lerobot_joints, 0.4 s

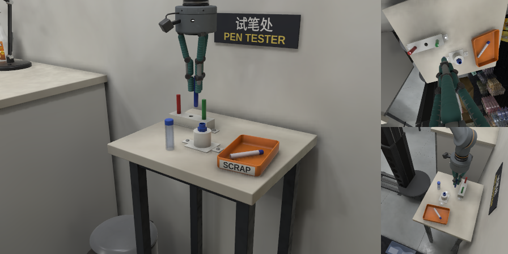R joints 45 -17 65 54 -20 72 -76, 610 -340 134, 0 1 -100, 47 -88 -1, 11. Torso joints 882. Camera -110 -878 362, 74 57 -35, 61 -79 -2
{"j1.pos": 44.5, "j2.pos": -16.7, "j3.pos": 64.8, "j4.pos": 53.9, "j5.pos": -19.8, "j6.pos": 72.5, "j7.pos": -75.9, "grip.pos": 8, "t1.pos": 882.4}

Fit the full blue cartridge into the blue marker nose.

{"j1.pos": 52.5, "j2.pos": -19.2, "j3.pos": 63.8, "j4.pos": 58.5, "j5.pos": -18.6, "j6.pos": 68.3, "j7.pos": -79.9, "grip.pos": 6, "t1.pos": 882.0}
